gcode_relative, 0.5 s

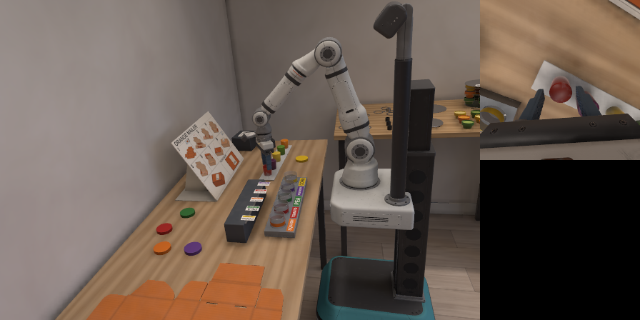R 454 17 56, 0 0 -100, 52 -85 0, 54. Base. Camera 47 1439 730, 32 -86 -39, -95 -29 -13

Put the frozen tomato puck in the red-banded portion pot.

G91 G1 X0.0 Y-0.2 Z-1.1 A0.0 B0.0 C0.0 S36.0
